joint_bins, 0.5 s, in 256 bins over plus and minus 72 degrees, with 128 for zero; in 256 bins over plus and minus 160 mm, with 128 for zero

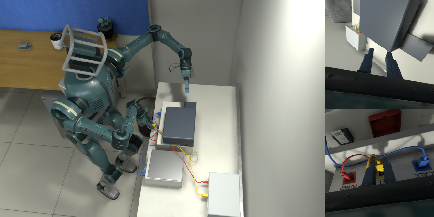R joints 83 -4 -111 108 48 -76 100, 336 115 52, 43 18 -89, -40 92 0, 16. L joints 103 76 -93 105 117 -60 50, 489 279 288, 38 -57 -73, -28 68 -68, 28. Torso joints 399. Base. Camera 1010 -808 1680, -33 52 -79, 87 49 -4

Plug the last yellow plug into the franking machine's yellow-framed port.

127 128 128 122 129 131 123 0 129 128 127 128 128 128 128 64 128 128 128 128
